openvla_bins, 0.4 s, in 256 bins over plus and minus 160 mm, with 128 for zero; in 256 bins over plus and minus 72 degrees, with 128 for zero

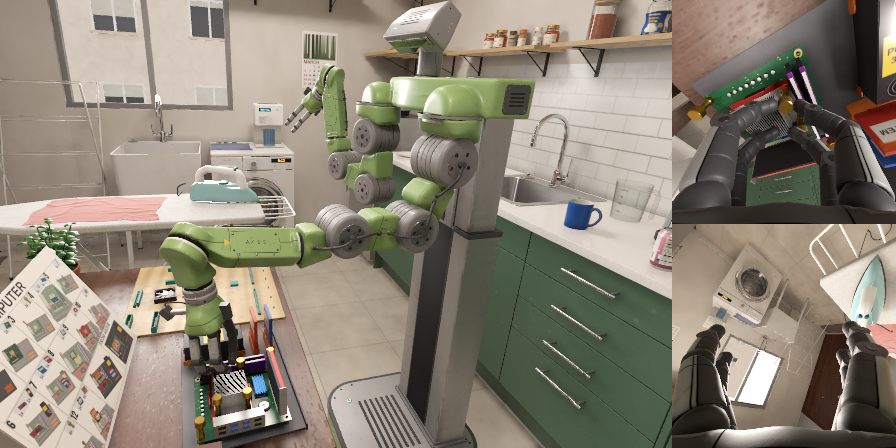R -134 -423 1601, -47 35 81, -56 60 -58, 126, tips 18 -74 147, 18 74 147, -18 74 147, -18 -74 147. L -230 277 799, 13 93 34, 13 -35 93, 15, tips 18 17 147, 18 -14 147, -18 -12 147, -18 13 147. Base. Camera 1381, 4 -94 -34

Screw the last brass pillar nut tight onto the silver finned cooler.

128 128 128 128 128 128 255 128 128 128 128 128 128 128 128 128 128 128 128 123 130 120 125 195 152 1 128 123 126 128 136 124 128 135 125 128 120 125 128 128 128
